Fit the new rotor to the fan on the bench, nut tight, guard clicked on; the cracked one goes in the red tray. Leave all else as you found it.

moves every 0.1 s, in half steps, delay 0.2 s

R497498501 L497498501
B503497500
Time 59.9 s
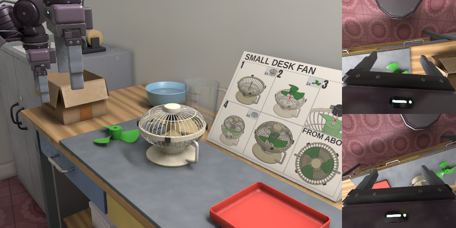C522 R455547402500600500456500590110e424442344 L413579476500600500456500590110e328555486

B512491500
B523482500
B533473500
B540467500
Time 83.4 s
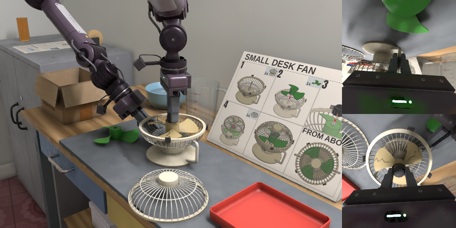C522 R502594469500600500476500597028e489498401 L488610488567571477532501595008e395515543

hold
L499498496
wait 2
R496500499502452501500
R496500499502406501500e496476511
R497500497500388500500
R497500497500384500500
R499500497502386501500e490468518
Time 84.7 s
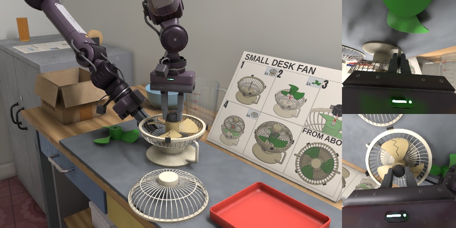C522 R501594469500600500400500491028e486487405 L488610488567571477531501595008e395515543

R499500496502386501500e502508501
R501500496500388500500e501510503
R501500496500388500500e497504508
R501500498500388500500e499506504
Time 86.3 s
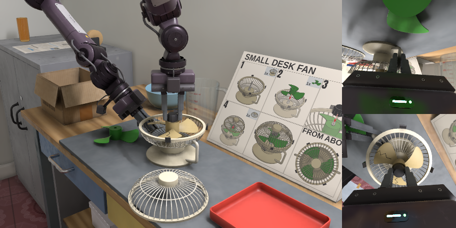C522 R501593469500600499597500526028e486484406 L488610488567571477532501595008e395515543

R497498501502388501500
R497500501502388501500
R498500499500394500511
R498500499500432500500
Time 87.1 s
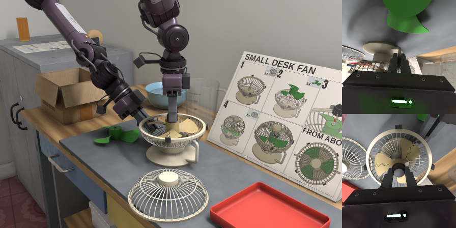C522 R502593469501600500504500600028e483479409 L488610488567571477532501595008e395515543

hold
hold
hold
hold
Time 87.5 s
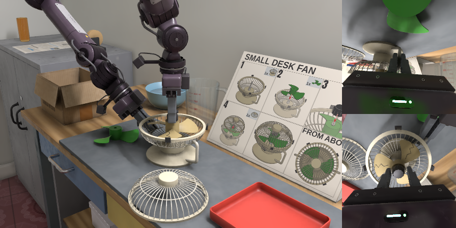C522 R501593469501600500504500600039e483479409 L488610488567571477532501595008e395515543

R499498496
R500498494
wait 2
R499498497
hold
R499498497502508501500
R499498497502550501500
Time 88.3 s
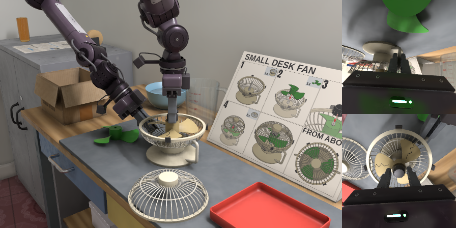C522 R501593469501600500504500600039e483479409 L488610488567571477532501595008e395514543

R499498496500594500500
R501498496500614500500
R499500497500618500500
R499500496500618500500
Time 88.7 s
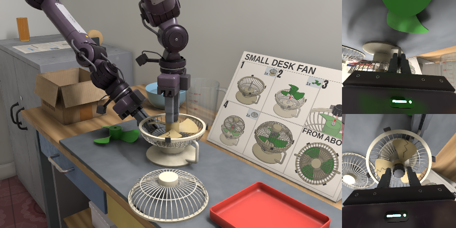C522 R501593469500600500549500587039e486483406 L488610488567571477532501595008e395514543

R499498496500618500500
R499498497500618500500
R497498497500618500500
R498498495500618500500
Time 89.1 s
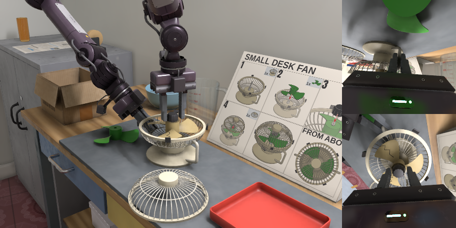C522 R502593469500600500599500515039e488491403 L488610488567571477532501595008e395514543

R499500497500618500500
R499500497500618500500e497516501
R499498497500618500500e498504506
R499496497500618500500e500500506
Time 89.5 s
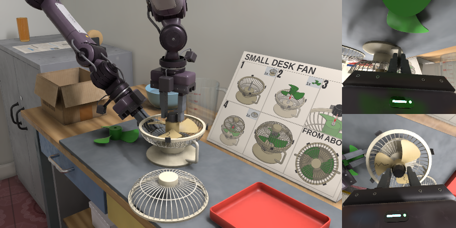C522 R501594469500600500565500424039e489497401 L488610488567571477532501595008e395515543

R499498496500618500500e501506504
R499500496500618500500e501508504
R499500497500618500500e498504506
R499498497500618500500e499496508
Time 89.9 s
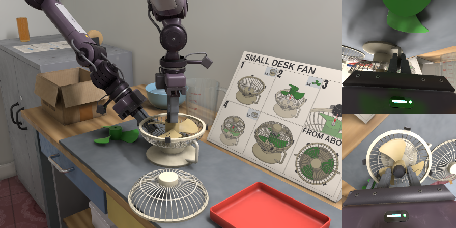C522 R502593469500600500493500400039e489497401 L488610488567571477532501595008e395515543

R497498497500618500500
R497498497500618500500e499506504
R498500495500618500500e498498506
R499498497500618500500e499500508
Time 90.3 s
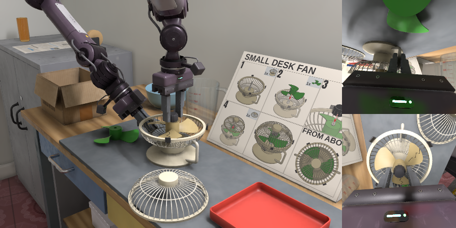C522 R501593469500600500412500453039e489498400 L488610488567571477532501595008e395514543

R499498497499610502460e499500510
R499498497500570500500
R499498496500518500500
R499500496500456500500
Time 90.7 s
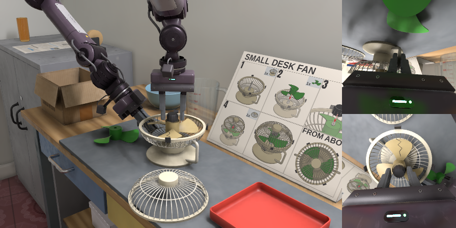C522 R501593469500600500402500522039e489497401 L488610488567571477532501595008e395515543

R499498496500406500500e495476513
R499498496501384498500
R499498496501382498500
R499498497500382500500e488468521
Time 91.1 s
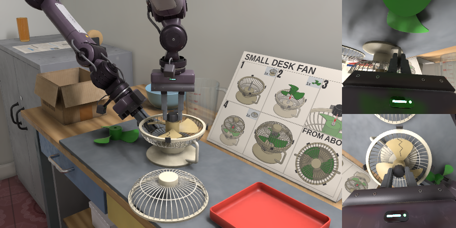C522 R501593469500600500402500479029e488493402 L488610488567571477532501595008e395515543

R499498497500382500500
R499498497500382500500
R499498496500382500500
R501498496502382501500
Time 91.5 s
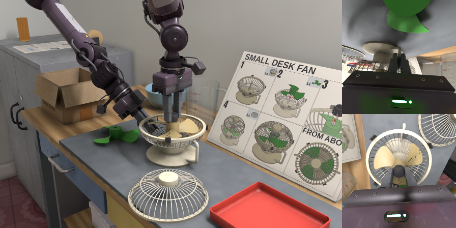C522 R501593469500600499465499406029e486486405 L488610488567571477532501595008e395515543

R501498496502382501500e495494507
R501498498500382500500e499506504
R501498498500382500500e499506504
R501498498502382501500e499502504
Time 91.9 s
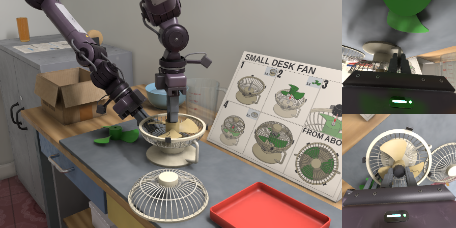C522 R501593469500600499542500409029e485483407 L488610488567571477532501595008e395515543

R501498498502382501500e499502504
R501498498502382501500e499502504
R499498497500380500500e499504504
R499498497500382500500e499502502
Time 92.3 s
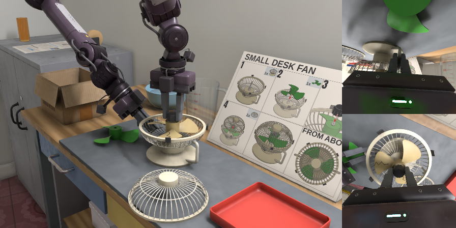C522 R501593469500600499597500476029e485482407 L488610488567571477532501595008e395515543

R499498497500382500500e499504504
R499498497499382502500e499504504
R499498497499382502500
R499498497499382502500e488484517
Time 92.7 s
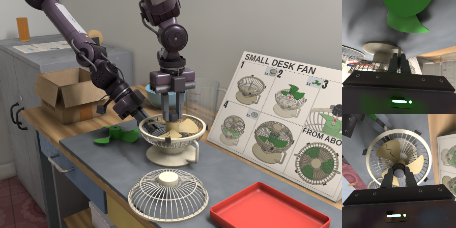C522 R501593469501600500579499561029e485482407 L488610488567571477532501595008e395515543

R499498497500390500511
R499498497500430500500
R499498497499474502500
hold
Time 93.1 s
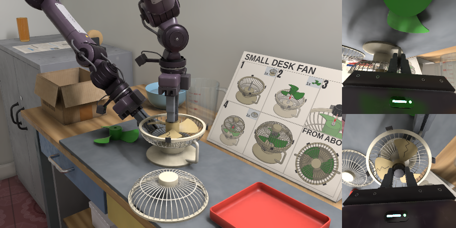C522 R501593469501600501506499600029e483478409 L488610488567571477532501595008e395515543

hold
hold
hold
hold
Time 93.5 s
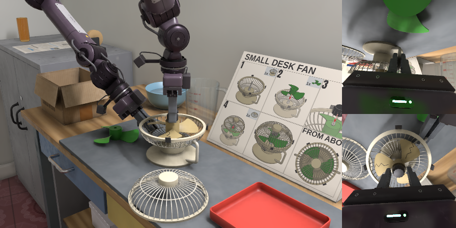C522 R501593469500600500504500600040e483478409 L488610488567571477532501595008e395515543

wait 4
R497500497500550500500
R497500497500600500500
R499498496500616500500e521554482
R501498496500618500500
R499500496500618500500
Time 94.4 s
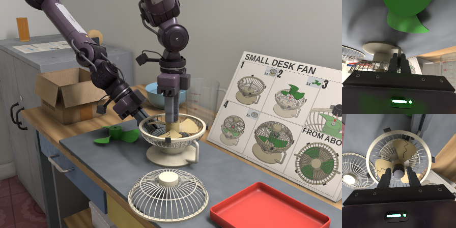C522 R501593469500600500549500587040e486484406 L488610488567571477532501595008e395515543

R499498497498618499500
R497498497498618499500
R499498497500618500500e503526497
R499500496500618500500
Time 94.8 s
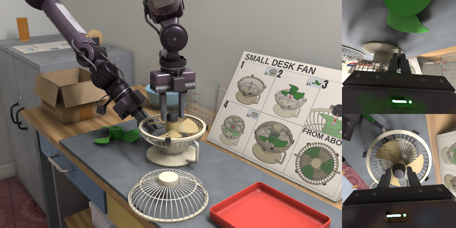C522 R501593469500600499600500504040e488492403 L488610488567571477532501595008e395515543

R499498497500618500500
R499498497501618498500e502518501
R499498496501618498500e501504503
R497500497500618500500e498504506
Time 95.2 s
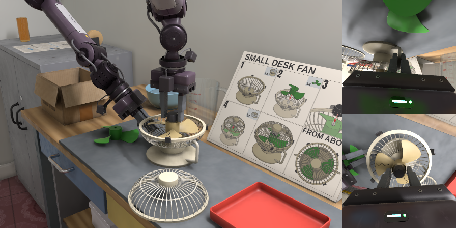C522 R501593469500600500574500432040e489497401 L488610488567571477532501595008e395515543

R499500497500618500500e497504508
R499498497500618500500e499500508
R499498496500618500500e498498506
R499498496500618500500e497504503
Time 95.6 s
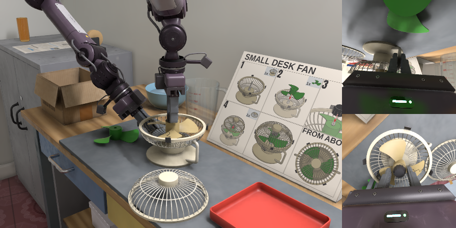C522 R501593469500600500482500402040e489497401 L488610488567571477532501595008e395515543

R499498497500618500500e497508503
R499498497500618500500e498506506
R497498497500618500500e500504506
R497498497500618500500e498502506
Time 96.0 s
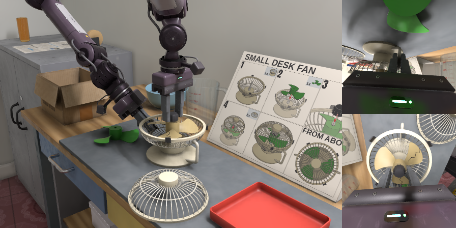C522 R501593469500600500418500443040e489497401 L488610488567571477532501595008e395515543

R499500497500610500460e496506505
R499498497502570501500
R499498497502518501500e500490506
R499500496500454500500
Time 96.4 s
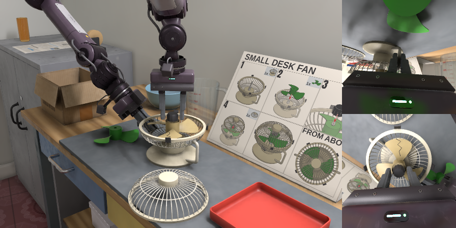C522 R501593469500600500403500525040e489498400 L488610488567571477532501595008e395514543

R497498497500406500500
R498498495500386500500
R499498496500382500500
R499498496500382500500e489470519
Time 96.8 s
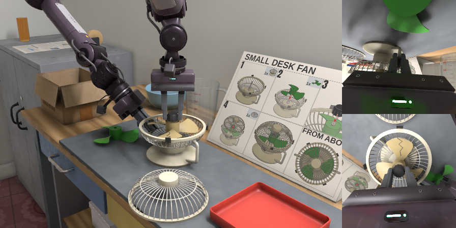C522 R501593469500600500402500479029e488493402 L488610488567571477532501595008e395514543

R499498496500382500500
R499498497500382500500
R499498497500382500500
R501498498500382500500
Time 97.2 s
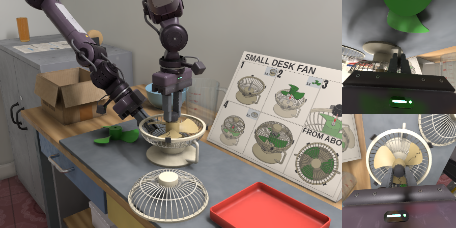C522 R501593469500600500465500406029e486486405 L488610488567571477532501595008e395515543

R501498498500382500500e492490512
R501498498500382500500e499506504
R501498498500382500500e499506504
R501498498502382501500e498502506
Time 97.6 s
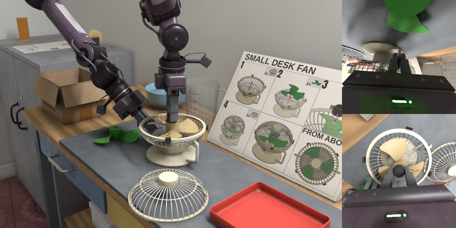C522 R501593469500600499542500409029e485483407 L488610488567571477532501595008e395515543

R500498500502380501500e499502504
R500498500502380501500e498504506
R498498499502382501500e501510503
R498498499502382501500e501510503
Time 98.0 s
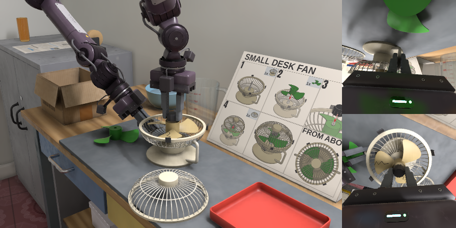C522 R501593469500600499597500477029e485482407 L488610488567571477532501595008e395515543

R497498501502382501500e499504504
R497498501502382501500e495498509
R496498501502382501500
R496498501502380501500
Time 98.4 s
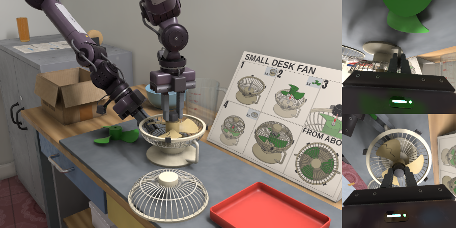C522 R502593469501600500579500561029e485482407 L488610488567571477532501595008e395515543

R496498501500390500511
R496498499499430502500
hold
R496498499500496500500
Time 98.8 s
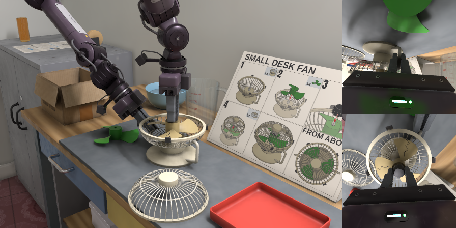C522 R502593469501600500509500600029e481476410 L488610488567571477532501595008e395515543

hold
hold
hold
hold
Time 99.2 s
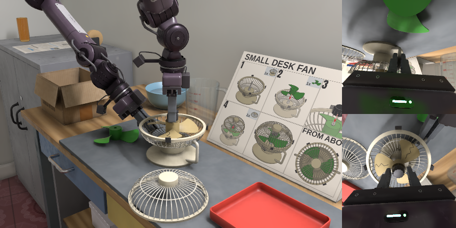C522 R501593469500600500503500600040e481476411 L488610488567571477532501595008e395515543

hold
R499498497500550500500
R499498497502600501500e527548478
R498500495502618501500
R500500494500618500500
R499498497500616500500
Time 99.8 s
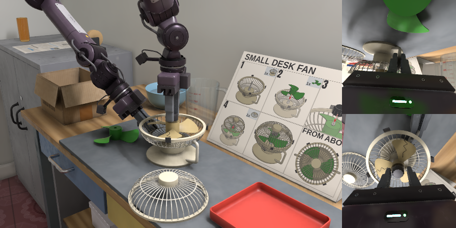C522 R501593469500600500550500587040e485483406 L488610488567571477532501595008e395515543

R497498497500618500500
R499500496500618500500
R499500497500616500500
R499498497500618500500e503526499
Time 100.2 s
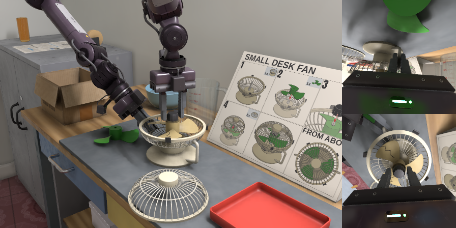C522 R501593469500600500600500504040e488490403 L488610488567571477532501595008e395515543

R497498497500618500500
R499498497500618500500
R499500496500618500500e499514502
R499500496500618500500e499506504
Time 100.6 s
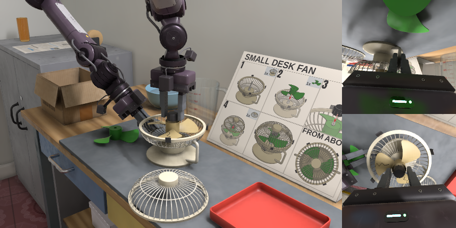C522 R501593469500600500574500433040e489496401 L488610488567571477532501595008e395514543

R497498497500618500500e497502503
R497498497500618500500e500502506
R499498497500618500500e498502506
R499498497500618500500e498504506
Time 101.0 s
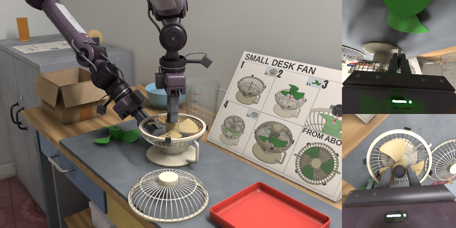C522 R501593469500600500482500402040e489496401 L488610488567571477532501595008e395515543

R499498497500618500500e500504506
R499498496500618500500e499504504
R499500496500618500500e500502506
R499498497500618500500e499500508
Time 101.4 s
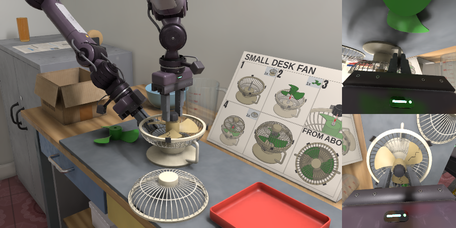C522 R501593469500600500418500443040e489497401 L488610488567571477532501595008e395515543

R497498497500610500460e498504506
R499498497500570500500
R499498497500518500500
R497498497502454501500
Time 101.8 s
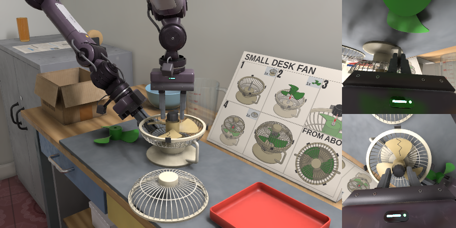C522 R501593469500600500402500522040e489497401 L488610488567571477532501595008e395514543

R499498497502406501500e496472511
R497498497500386500500
R497498497500382500500
R499498497500382500500
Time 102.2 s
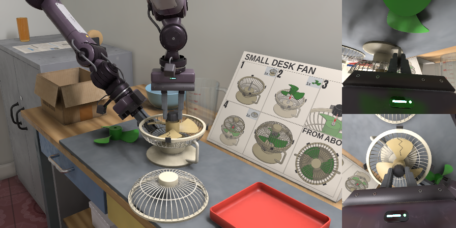C522 R501593469500600500405500469028e489492402 L488610488567571477532501595008e395514543

R499498497500380500500e486468521
R499498497500382500500
R499498497501382498500
R499498497501382498500
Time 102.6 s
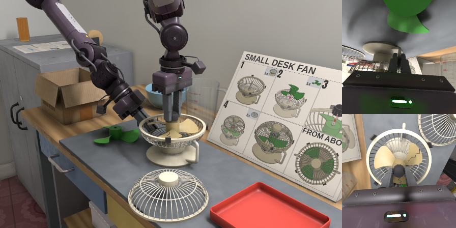C522 R501593469499600500456499410028e486486405 L488610488567571477532501595008e395515543

R501498498500382500500e495496509
R501498498500382500500e502510501
R501498498502382501500e499504504
R501498498502382501500e495496507
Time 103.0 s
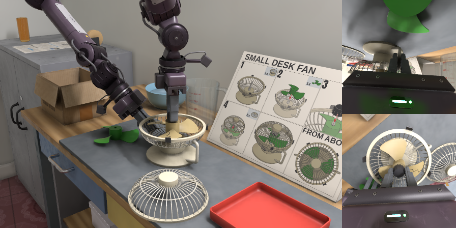C522 R501593469500600499542499409028e485483407 L488610488567571477532501595008e395515543

R498498499503382499500e498502506
R498498499502382501500e499502504
R498498499502382501500e501508503
R498498499502382501500e502508501
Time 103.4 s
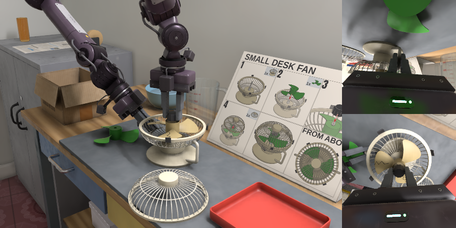C522 R501593469500600499599500487028e485482407 L488610488567571477532501595008e395515543

R498498499502382501500e499504504
R498498499502382501500e499504504
R498498499499382502500e499504504
R496498499499380502500
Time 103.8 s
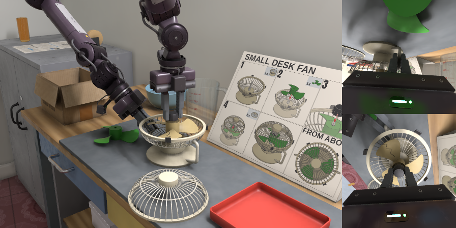C522 R502593469501600500579500561028e485482407 L488610488567571477532501595008e395515543

R496498499499390502511
R496498499500430500500
hold
R496498499499496502500
